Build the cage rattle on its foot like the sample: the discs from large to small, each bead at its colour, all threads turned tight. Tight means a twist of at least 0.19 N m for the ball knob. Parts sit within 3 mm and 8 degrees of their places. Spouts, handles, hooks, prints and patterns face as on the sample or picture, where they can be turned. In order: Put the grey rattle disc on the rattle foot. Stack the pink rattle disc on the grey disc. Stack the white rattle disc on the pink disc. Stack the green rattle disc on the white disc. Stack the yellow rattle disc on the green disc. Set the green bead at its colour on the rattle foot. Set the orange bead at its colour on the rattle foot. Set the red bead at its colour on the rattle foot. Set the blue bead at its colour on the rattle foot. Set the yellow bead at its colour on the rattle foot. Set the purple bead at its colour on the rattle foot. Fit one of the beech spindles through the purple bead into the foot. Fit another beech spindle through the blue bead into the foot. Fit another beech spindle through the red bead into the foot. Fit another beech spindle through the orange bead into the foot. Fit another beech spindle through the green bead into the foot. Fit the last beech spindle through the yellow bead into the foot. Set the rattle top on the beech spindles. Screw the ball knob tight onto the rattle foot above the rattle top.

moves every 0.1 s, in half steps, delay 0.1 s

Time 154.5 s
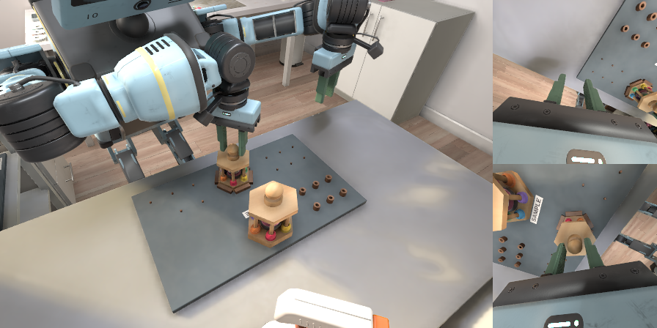C545 R490605366500600500403500524035e423559330 L549593404500600500431500428035e553566476

R500500500500394500500e503508499
R500500500500394500500
R500500500500396500500
R500502500500394500500
R500500500499394502500
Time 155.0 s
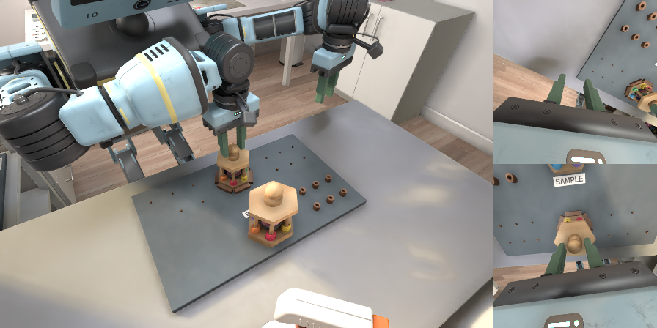C545 R490605366500600500421500439035e423563330 L549593404500600500431500428035e553566476

R500500500499396502500
R502500501500426500500
R500500500500468500500
hold
R500500500500500500465
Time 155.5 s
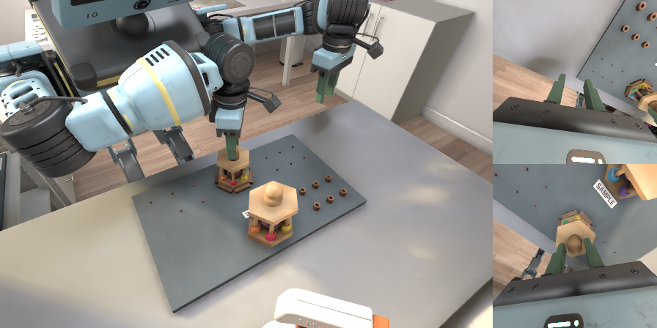C545 R490605366500600500493500400035e424566330 L549593404500600500431500428035e553566476

hold
hold
hold
R500500500500502500500
R500500500500532500500
